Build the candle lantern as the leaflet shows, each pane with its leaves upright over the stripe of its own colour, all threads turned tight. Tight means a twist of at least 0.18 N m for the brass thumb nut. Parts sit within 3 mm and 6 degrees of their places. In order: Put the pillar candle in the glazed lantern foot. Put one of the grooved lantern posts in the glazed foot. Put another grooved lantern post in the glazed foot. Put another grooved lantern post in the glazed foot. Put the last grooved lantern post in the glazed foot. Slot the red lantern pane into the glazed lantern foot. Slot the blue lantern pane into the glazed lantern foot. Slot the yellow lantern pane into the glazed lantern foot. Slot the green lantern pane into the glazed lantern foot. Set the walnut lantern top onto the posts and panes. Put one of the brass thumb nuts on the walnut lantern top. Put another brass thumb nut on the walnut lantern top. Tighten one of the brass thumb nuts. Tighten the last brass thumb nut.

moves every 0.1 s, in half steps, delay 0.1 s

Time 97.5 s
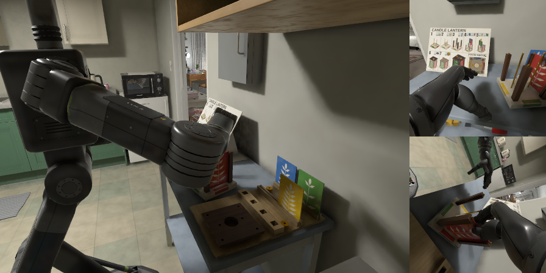C520 R507591449527592529435495576000t516541625i524555625m507553626r490543556l478542551e495538344 L458603493564571472437528428096t515512623i521394624m504394625r487393622l472396602e333581483

R500502500t500499500i500501500m500501500
Rt500499500i500501500
Rt500499500i500502500m500502500
Rt500498500i500503500m500503500
Rt500494500i500506500m500507500r500499501l500499501
Rt500493500i499506500r500499502
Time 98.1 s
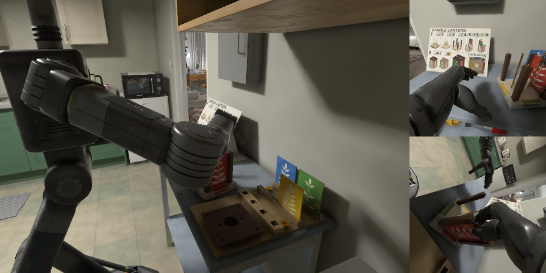C520 R507592448527592529435495576005t516538625i525558625m507556626r490543556l478542551e495538344 L458603493564571472437528428096t515512623i521394624m504394625r487393622l472396602e333581483

Ri499503500r500498506l501498505
Rm499502499r500499504l500499504
Rr500499507l501498506
hold
Rr500499504
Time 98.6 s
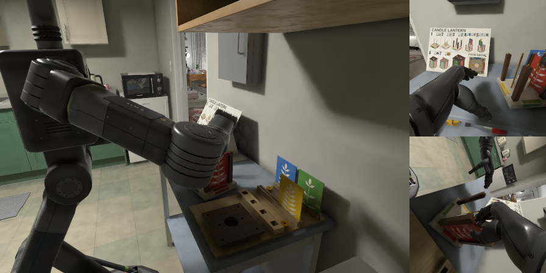C520 R507592448527592529435495576016t516531625i524562625m506562625r490541563l478539557e495538344 L458603493564571472437528428096t515512623i521394624m504394625r487393622l472396602e333581483

Rl500500502
hold
Rt499500499
hold
R500498500
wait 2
R501470502
R502444499501502502500t500498500i500502500m500502500
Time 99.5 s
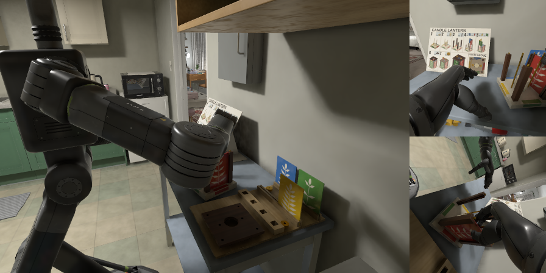C520 R507591448527592528435495576016t515531624i524562625m506562625r490540566l479539560e495538344 L458603493564571472437528428096t515512623i521394624m504394625r487393622l472396602e333581483

R511434491502508503500
R525448479504518507500i500502500
R548468459505536513500e487476457
R567486444506552519500
R588498440507568526500
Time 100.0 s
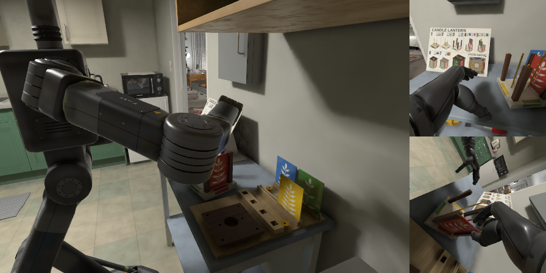C520 R514579443525593527451489586020t515530624i524564625m506564625r490540566l479539560e494533339 L458603493564571472437528428096t515512623i521394624m504394625r487393622l472396602e333581483

R599500447508576527500
R600500469510574526500
R601498492510574526500
R598498516509574525500
R602498530509574525500
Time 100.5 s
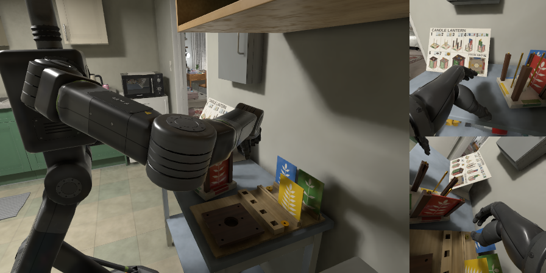C520 R538579433517596520516477596020t515529624i524564625m506564625r490540566l479539560e491531332 L458603492564571472437529428096t515512623i521394624m504394625r487393622l472396602e333581483

R603498536510574526500e534500568
R602498535510574526500
R602496535509574525500
R594500532506570524500
R580514529506562519500
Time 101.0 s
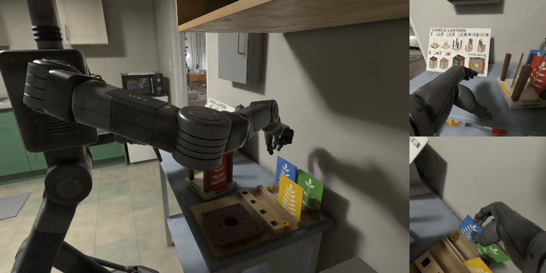C520 R564579441506598521575482563020t515529624i524564625m506564625r490540566l479539560e499532349 L458603493564571472437528428096t515512623i521394624m504394625r487393622l472396602e333581483

R564528524504550516500
R544536517503534510500
R526532510500520504500
R512520505499510503500
R502506503500504500500
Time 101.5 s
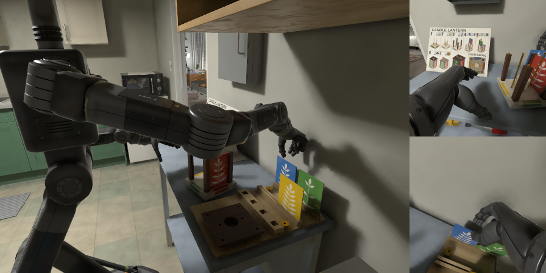C520 R577586446502597523593490534020t515529624i524564625m506564625r490540566l479539560e501535366 L458603493564571472437528428096t515512623i521394624m504394625r487393622l472396602e333581483

hold
hold
hold
R500506500
R500516500
R498530501
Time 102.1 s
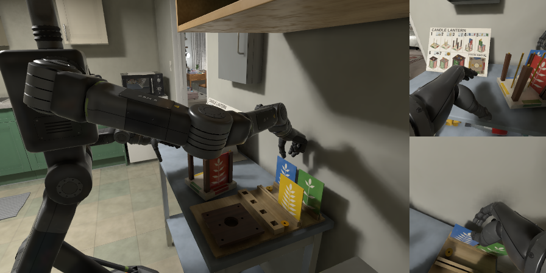C520 R577587446503597523594490533020t515529624i524564625m506564625r490540566l479539560e501536367 L458603493564571472437528428096t515512623i521394624m504394625r487393622l472396602e333581483

R498538501
R499536498
R499524498
R500510500
R498502501500498500500
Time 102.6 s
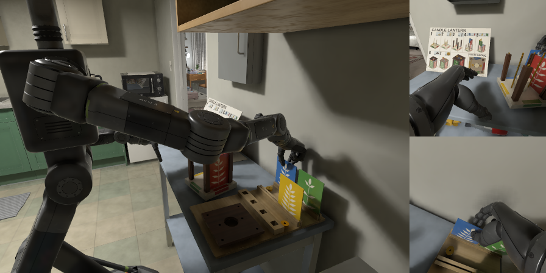C520 R577595446502597523594490534020t515529624i524564625m506564625r490540566l479539560e500539369 L458603493564571472437528428096t515512623i521394624m504394625r487393622l472396602e333581483

hold
hold
hold
Rt500504500i500495500m500496500
hold
Rt500504500i500495500m500496500
